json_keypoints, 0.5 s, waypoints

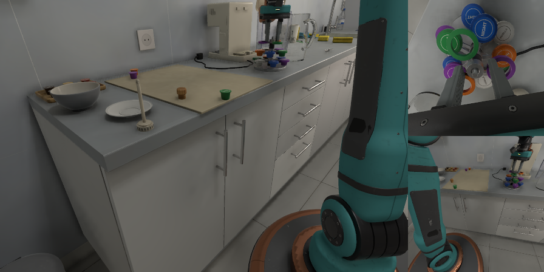R 532 -507 976, 0 0 -100, 71 71 0, 35. Camera 109 511 1085, 55 -69 -47, -79 -61 -3
{"arm": {"points": [532.2, -506.2, 1096.5, 512.6, -526.2, 976.6, 551.7, -487.3, 976.3]}}

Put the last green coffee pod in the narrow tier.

{"arm": {"points": [523.8, -451.5, 1124.9, 504.2, -471.6, 1005.0, 543.3, -432.7, 1004.8]}}
